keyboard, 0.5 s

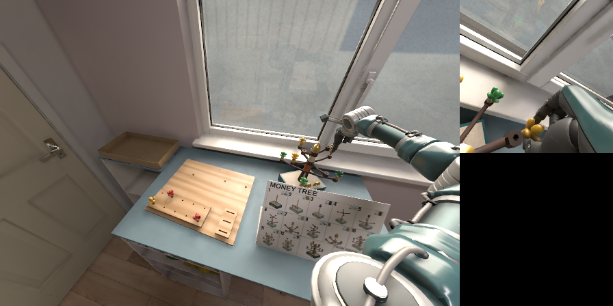R 494 449 574, 3 100 -2, 54 0 84, 11, tips 15 28 124, 15 64 125, 7 45 63, -10 42 57, -22 42 51. Base. Head -30 40. Camera 1615, 0 64 76, 100 0 0

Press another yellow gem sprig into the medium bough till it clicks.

> f6 x11
